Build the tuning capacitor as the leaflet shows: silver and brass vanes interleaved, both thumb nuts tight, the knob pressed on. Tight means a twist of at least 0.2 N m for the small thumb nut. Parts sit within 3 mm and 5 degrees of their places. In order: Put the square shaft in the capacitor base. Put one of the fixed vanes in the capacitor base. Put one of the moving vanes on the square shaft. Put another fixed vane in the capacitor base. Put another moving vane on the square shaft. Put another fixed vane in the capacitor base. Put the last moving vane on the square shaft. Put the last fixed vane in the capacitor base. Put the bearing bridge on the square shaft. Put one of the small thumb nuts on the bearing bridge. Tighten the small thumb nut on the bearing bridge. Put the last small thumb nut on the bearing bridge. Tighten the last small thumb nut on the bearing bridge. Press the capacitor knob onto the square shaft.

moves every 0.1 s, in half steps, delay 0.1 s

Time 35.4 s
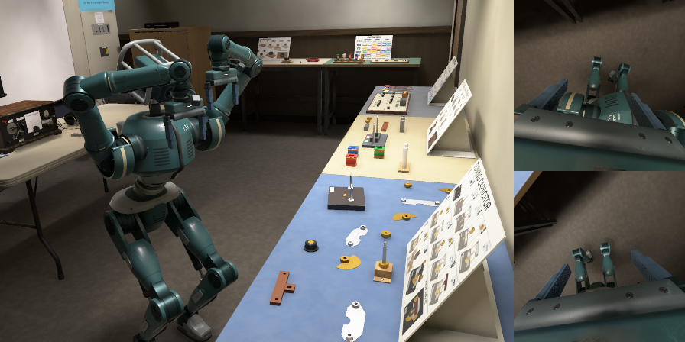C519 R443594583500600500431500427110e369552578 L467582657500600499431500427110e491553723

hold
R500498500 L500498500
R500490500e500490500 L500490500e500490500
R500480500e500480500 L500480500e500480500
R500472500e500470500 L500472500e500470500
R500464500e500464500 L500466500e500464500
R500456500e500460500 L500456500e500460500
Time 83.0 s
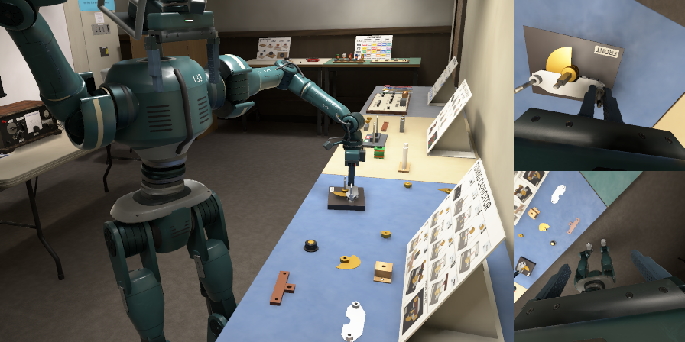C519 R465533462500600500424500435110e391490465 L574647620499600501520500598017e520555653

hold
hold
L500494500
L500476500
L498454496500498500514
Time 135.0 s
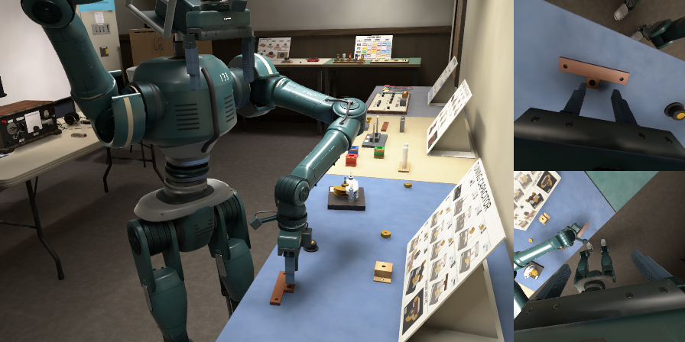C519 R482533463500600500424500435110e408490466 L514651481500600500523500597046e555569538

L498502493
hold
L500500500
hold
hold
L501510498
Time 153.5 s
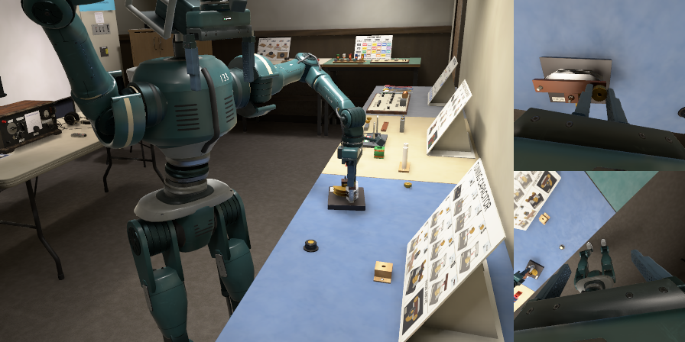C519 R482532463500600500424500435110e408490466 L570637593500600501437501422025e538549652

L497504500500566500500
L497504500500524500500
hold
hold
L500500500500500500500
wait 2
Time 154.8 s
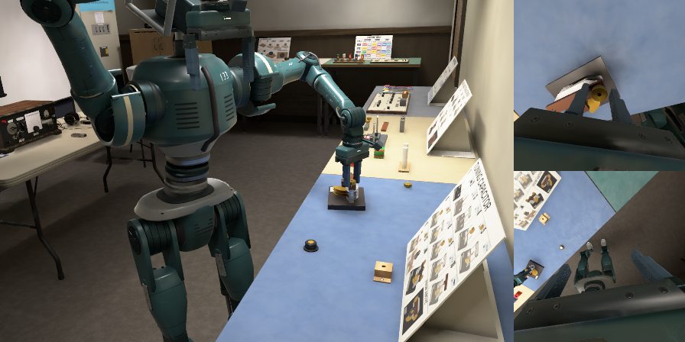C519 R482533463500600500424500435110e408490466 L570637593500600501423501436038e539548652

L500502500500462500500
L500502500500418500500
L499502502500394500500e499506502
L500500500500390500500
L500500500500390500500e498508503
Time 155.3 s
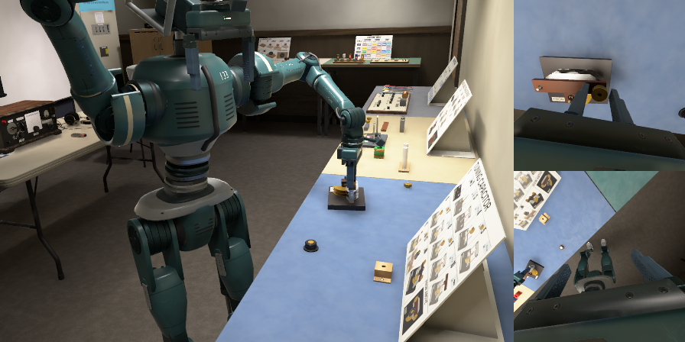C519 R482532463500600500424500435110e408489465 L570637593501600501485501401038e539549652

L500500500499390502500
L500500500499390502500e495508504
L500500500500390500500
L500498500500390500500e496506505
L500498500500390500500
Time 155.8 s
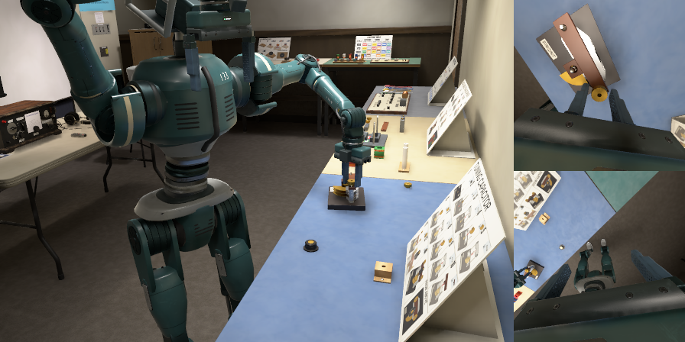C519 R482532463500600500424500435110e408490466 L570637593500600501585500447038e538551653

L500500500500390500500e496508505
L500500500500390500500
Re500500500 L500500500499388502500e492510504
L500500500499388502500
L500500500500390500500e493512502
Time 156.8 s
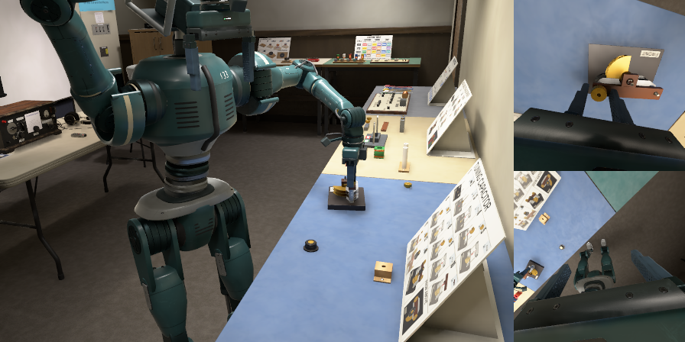C519 R482533463500600500424500435110e408489465 L570637593500600500502499600038e535556654

L501500498499390502500e497512500
L500500500500390500500
L500500500500388500500e492514504
L500498500499390502500
L500500500499390502500e494514501
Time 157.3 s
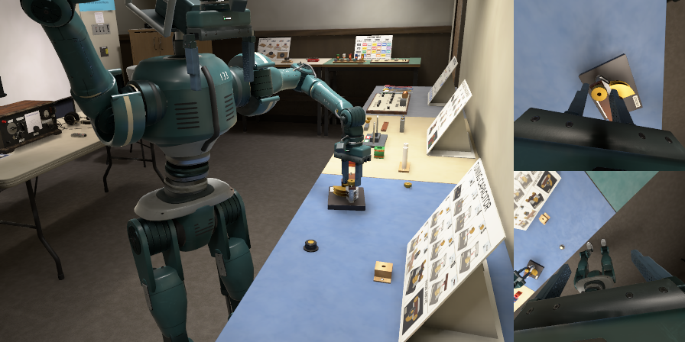C519 R482532463500600500424500435110e408490466 L570636593500600500419500559038e534558655

L500500500500394503462
L500500500499428502500
L502500501500472500500
hold
L500500500500502500500
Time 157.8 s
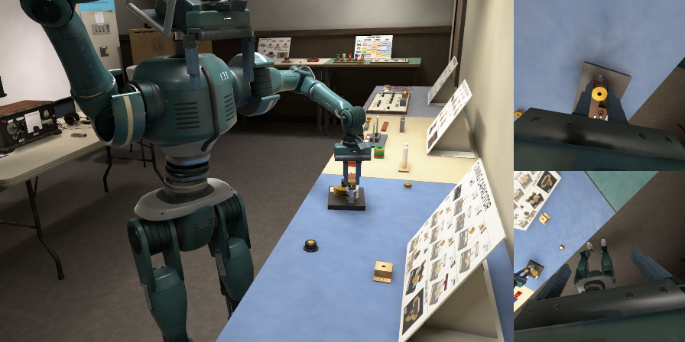C519 R482533463500600500424500435110e408490466 L570637593500600500400500510025e533560655

L500500500500538500500e499500502
L500500500501584498500
L500500500501606498500e506488499
L500500500501610498500
L500500500500612497500e503490500
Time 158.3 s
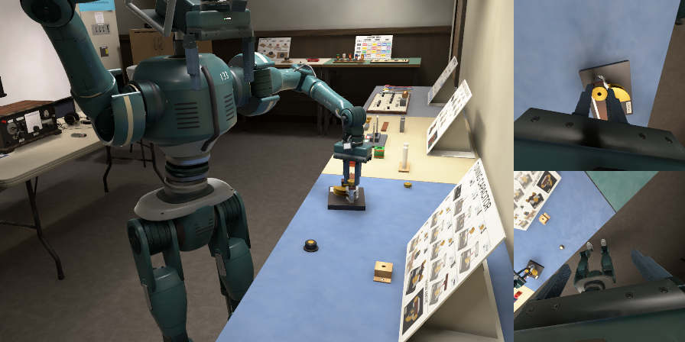C519 R482533463500600500424500435110e408490466 L570637593499600500441499580025e535558654

L500500500500612497500
L500500500500612497500e504490498
L500500500500610497500
L500500500500610497500e500496500
L499500502498610499500
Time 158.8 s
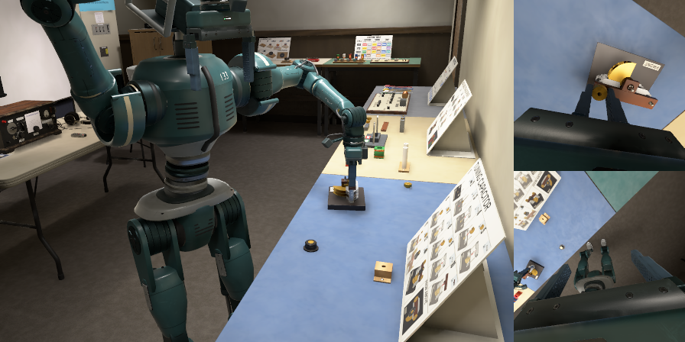C519 R482533463500600500424500435110e408490466 L570637593500600501532500595025e536555654

L499500502498612499500
L499500502500612497500e500492500
L499500502498610499500
L499502502498610499500
L499502502500612497500e501492498
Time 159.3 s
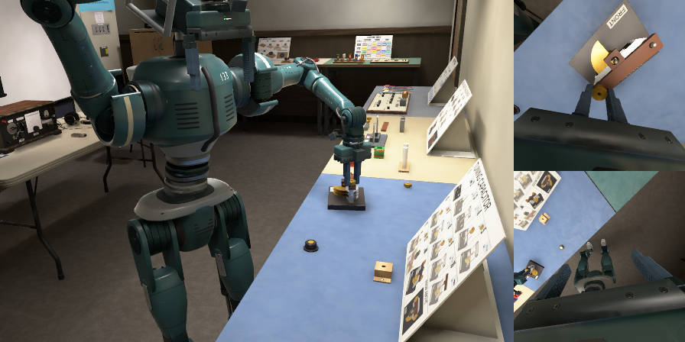C519 R482533462500600500424500435110e408490466 L570637593500600500600500507025e537552653

L499502502500610497500
L499502502500610497500e502494501
L499502502500612497500
L500502500500612497500e503498500
L500502500500612497500
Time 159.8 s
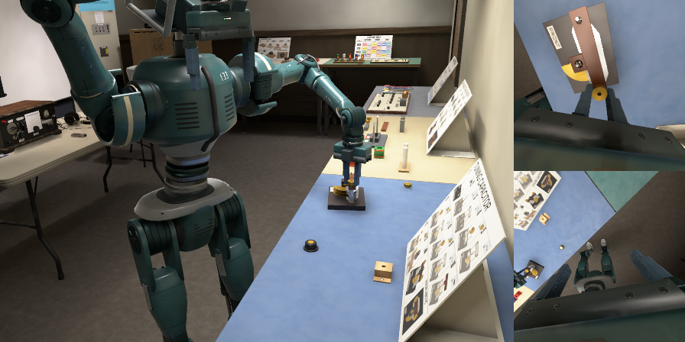C519 R482533463500600500424500435110e408490466 L570637593500600500564500423025e538551653

L500502500500610497500
L500502500500610497500e501496498
L500502500498612499500
L500502500498612499500
L500502500500610497500e501498498
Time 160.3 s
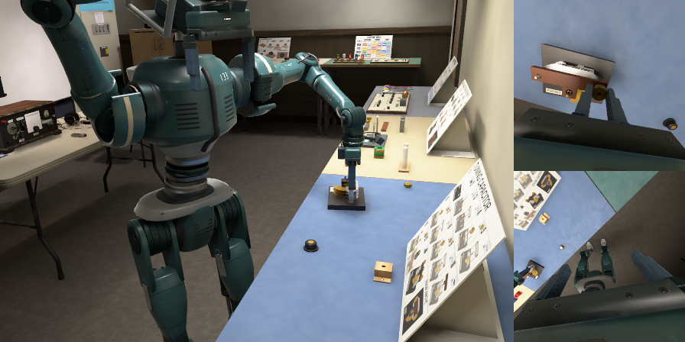C519 R482533463500600500424500435110e408490466 L570637593500600500464500407025e539548652

L500502500500608497500
L500502500498574499500
L498502499498530499500
hold
hold
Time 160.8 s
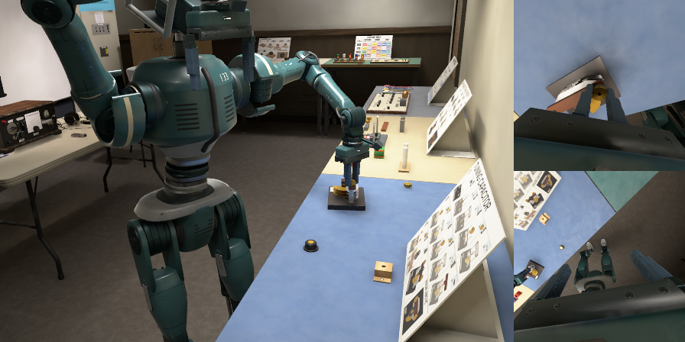C519 R482533463500600500424500435110e408490466 L570637593500600500420500440025e539548652

L500500500500500500500
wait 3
L500500500500498500513
hold
L500500500500500500500
hold
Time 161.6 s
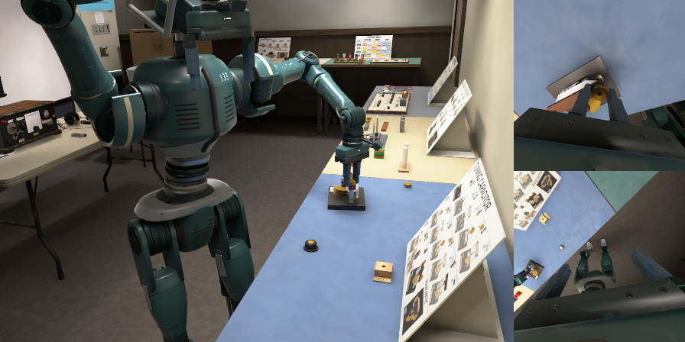C519 R482533463500600500424500435110e408490466 L570637593500600500420500439038e539548652

L500500500500488500500
L500500500500448500500
L500502500499408502500
L500502500499392502500e496510502
L500500500502390501500
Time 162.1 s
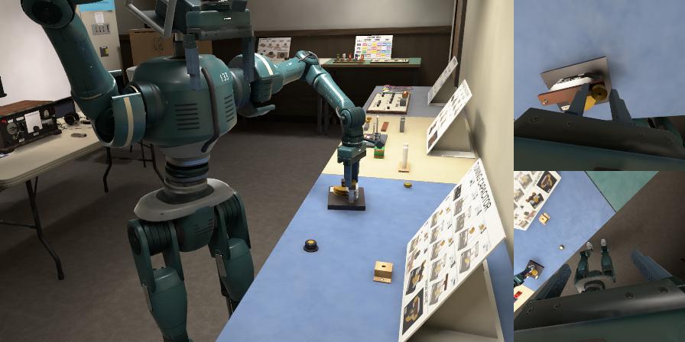C519 R482533463500600500424500435110e408491466 L570637593500600500458500409038e538549652

L500498500502390501500
L500500500499390502500e498504503
L500502500499390502500
L500500500500390500500e496510502
L498500499500390503500
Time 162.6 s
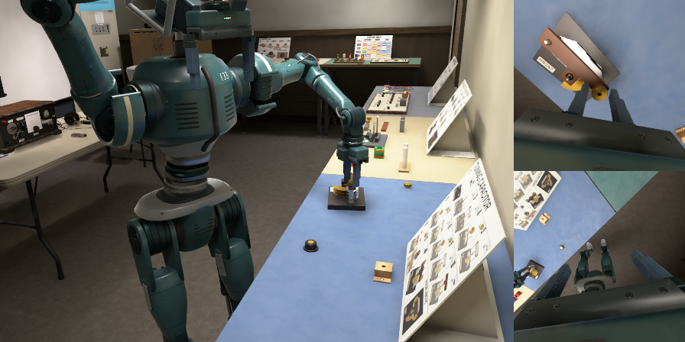C519 R482533463500600500424500435110e408490466 L570637593500600500558500419038e538550653

L501498498499390502500
L502500501500390500500e499506502
L500500500502390501500
Re500498500 L500500500500390503500e496510502
L500500500499390502500
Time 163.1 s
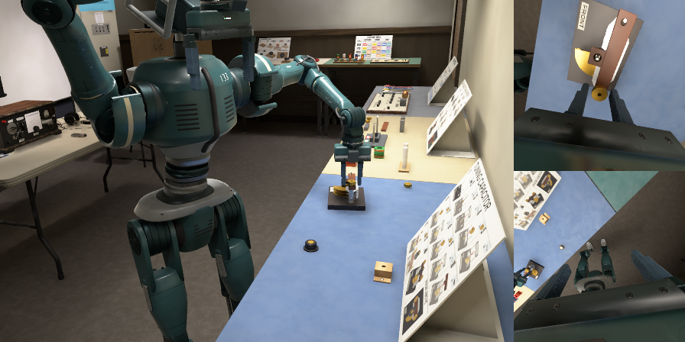C519 R482532463500600500424500435110e408490466 L570637593500600500599500511038e537552653

L500500500500390500500e493510502
L500500500502390501500
L500500500499390502500
L500500500499390502500e493512502
L500500500502390501500
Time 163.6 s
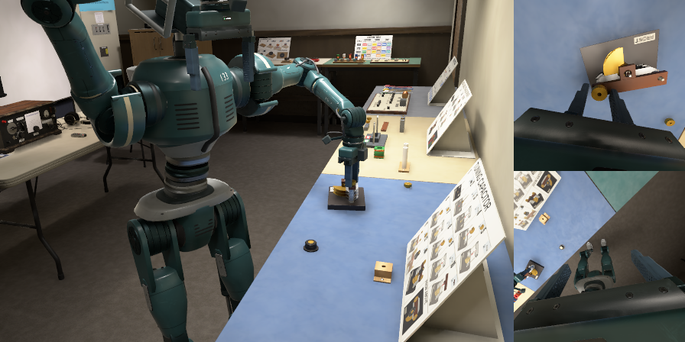C519 R482533463500600500424500435110e408490466 L570637593500600500540500592038e536554654

L500500500502388501500
L500500500500390500500e493512502
L500500500499390502500
L500500500499390502500
L500500500500390503500e496512502
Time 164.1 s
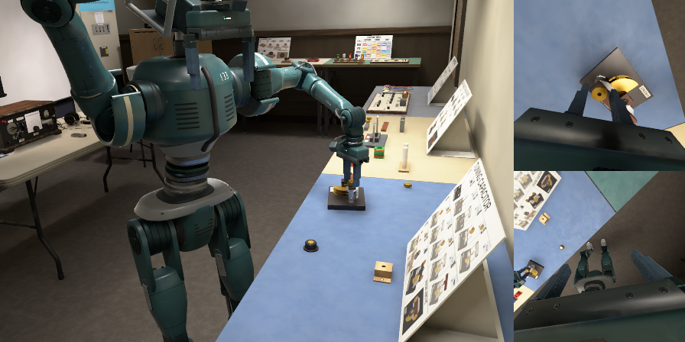C519 R482533463500600500424500435110e408490466 L570637593500600500431500573038e535556654

L500500500502390501500
L500500500500400500462
L500500500500442500500
L500500500500480500500
hold
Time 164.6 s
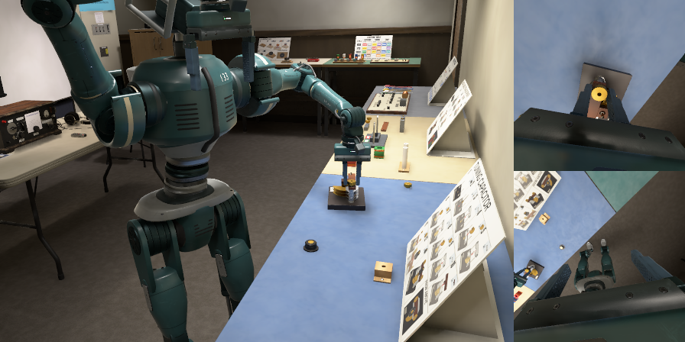C519 R482533463500600500424500435110e408490466 L570637593500600500401500513025e534558654

L500500500500512500500e498508499
L500500500500552500500
L500500500500590500500
L500500500500606500500e502492501
L500500500501610498500
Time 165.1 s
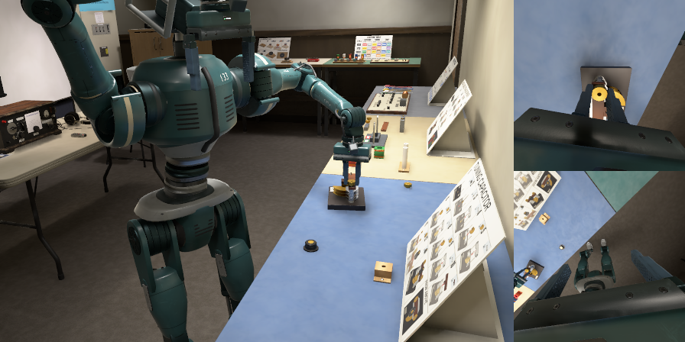C519 R482533463500600500424500435110e408490466 L570637593500600500424500565025e535557654

L500500500500610497500
L500500500500610497500e504490498
L500502500500612497500
L500502500500610497500e500496500
L500502500498610499500
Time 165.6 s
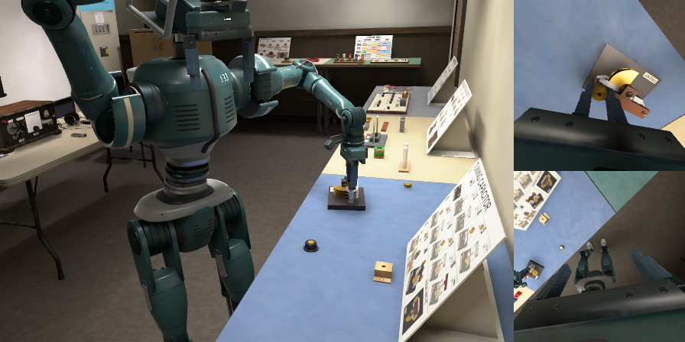C519 R482532463500600500424500435110e408490466 L570637593500600500519500598025e536555654

L500502500498610499500
L500502500498610499500e500494500
L500502500498610499500
L500502500500610497500
L500502500500610497500e502492501
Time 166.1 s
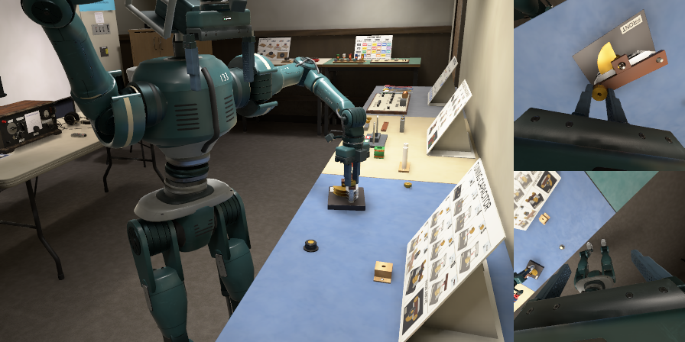C519 R482533463500600500424500435110e408490466 L570637593500600501595500532025e537552653

L500502500498612499500
L500502500498610499500e502498501
L500502500500610497500
L500502500500610497500
L500502500498612499500e500496500
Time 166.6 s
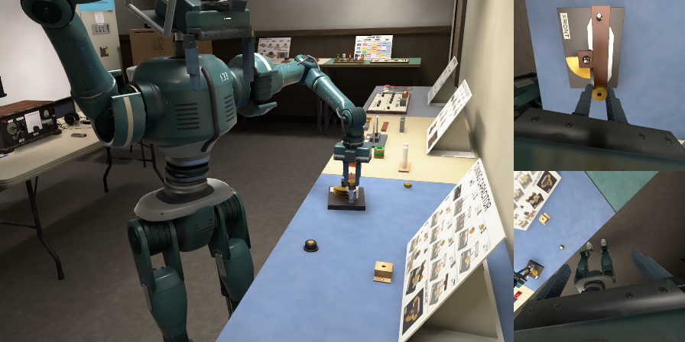C519 R482533463500600500424500435110e408490466 L570637593500600501574501433025e538550652

L500502500498610499500
L500502500498610499500
L498502499497610498500e499492502
L498502499497610498500
L498502499498610499500e500496500
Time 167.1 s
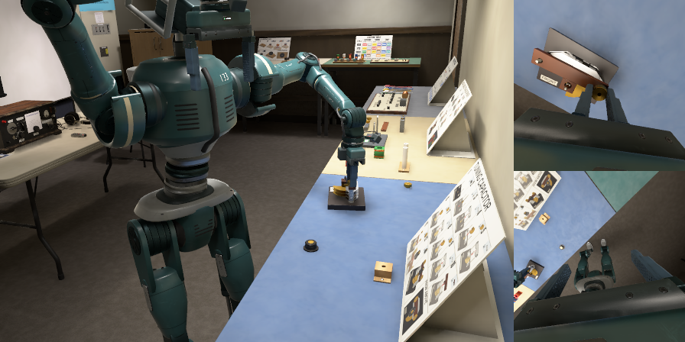C519 R482532463500600500424500435110e408490466 L570637593500600501478501402025e539548652

L498502499498610499500
L498502499498600499500
L498502499498560499500
hold
hold
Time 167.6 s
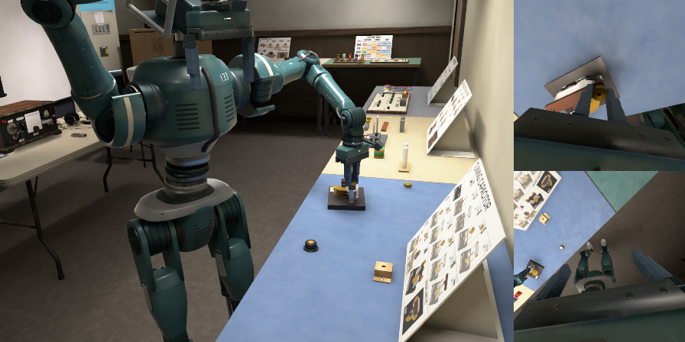C519 R482533463500600500424500435110e408490466 L570637593500600500422500438025e539547652

L500500500500500500500
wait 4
L500500500500500500513
hold
hold
hold
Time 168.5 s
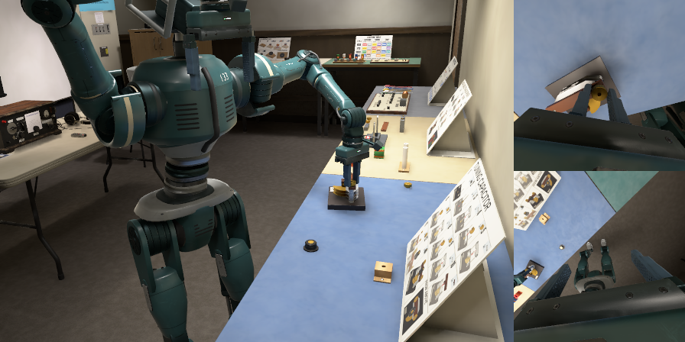C519 R482533463500600500424500435110e408490466 L570637593500600500421500438038e539547652

L500500500500478500500
L500502500500434500500
L498502499499402502500e498504503
L498502499499390502500
L502500501500388500500e496506502
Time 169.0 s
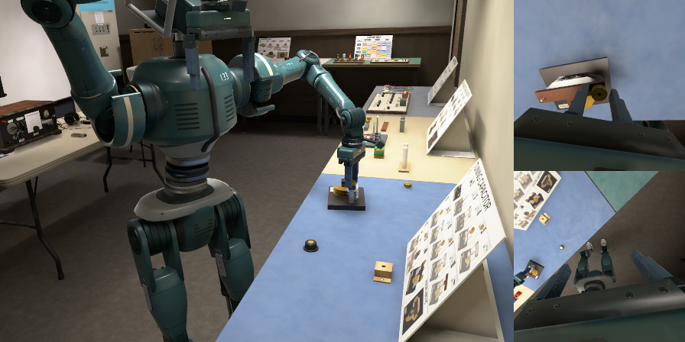C519 R482532463500600500424500435110e408489466 L570637593500600500475500403038e539548652

L499500502502390501500
L500498500500390503500e498506503
L500500500499388502500
L500502500500388500500e496510502
L500500500500390503500
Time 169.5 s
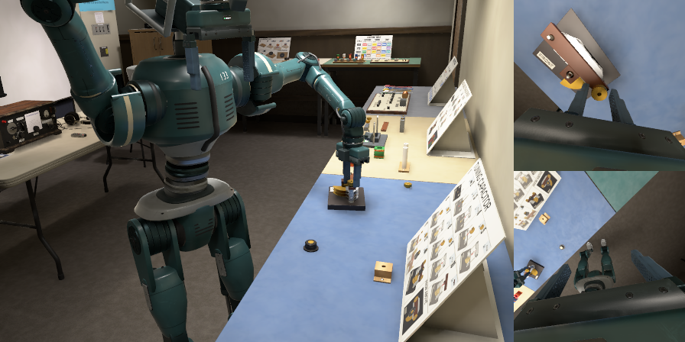C519 R482533463500600500424500435110e408490466 L570637593500600500564500423038e538549652

L500498500499390502500
L500500500500390500500e499506502
L500500500502390501500
L503500500499390502500
L500500500499390502500e496508502
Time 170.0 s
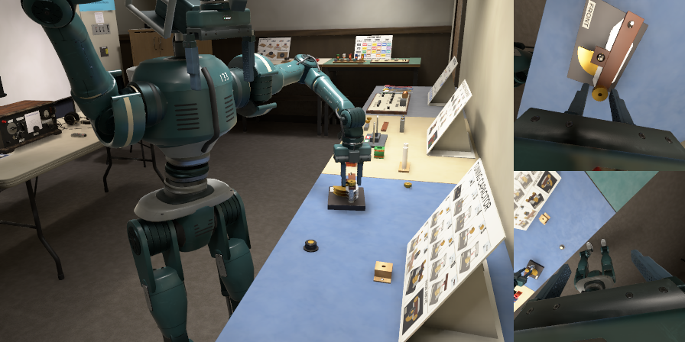C519 R482532463500600500424500435110e408490466 L570637593500600500598500518038e538551653

L500500500502388501500
Re500500500 L500500500502390501500e496512502
L500500500500390500500
L500500500499390502500
L500500500499390502500e494510501
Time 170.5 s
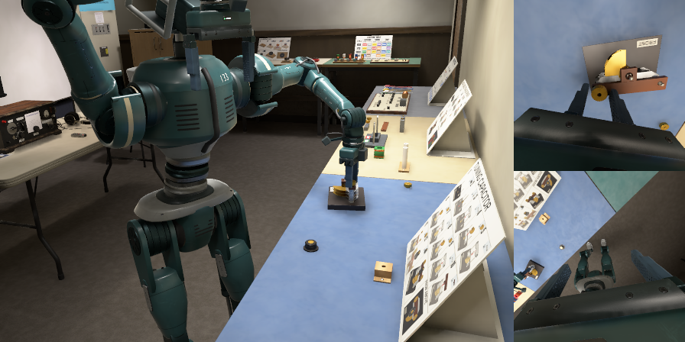C519 R482533463500600500424500435110e408490466 L570637593500600500522500598038e537553653

L500500500500390500500
L500500500502390501500e495512504
L499500502500390503500
L500500500499390502500
L500500500499390502500e497506500
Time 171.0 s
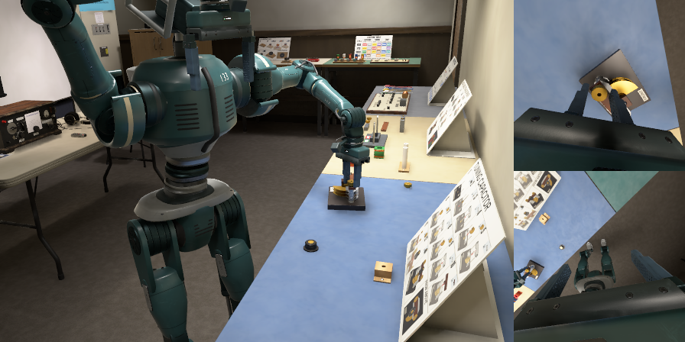C519 R482533463500600500424500435110e408490466 L570637593500600500433500575038e535555654

L500500500502390501500e495512504
L500500500502410501462
L501500498500456500500
hold
L500500500
